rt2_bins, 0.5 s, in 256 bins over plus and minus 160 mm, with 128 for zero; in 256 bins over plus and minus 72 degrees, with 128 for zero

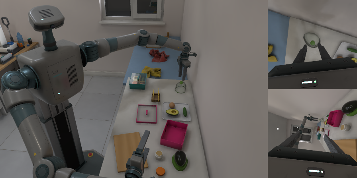R 657 21 229, -29 96 0, 0 0 -100, 110. L 460 843 128, 0 0 -100, 81 -58 0, 50. Base. Camera 1018 -550 989, -50 66 -56, 80 59 -2

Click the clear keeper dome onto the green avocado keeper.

0 128 128 128 128 128 128 35 132 129 91 128 128 128 155 128 128 128
